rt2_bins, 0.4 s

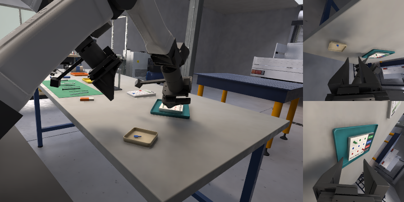R 661 -142 65, 71 15 -69, 60 39 70, 60. L 397 -107 106, 58 -36 -73, 54 84 1, 28. Camera 84 -553 241, 73 64 -26, 68 -73 9

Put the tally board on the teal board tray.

0 99 121 170 129 124 128 52 128 128 128 128 128 128 160
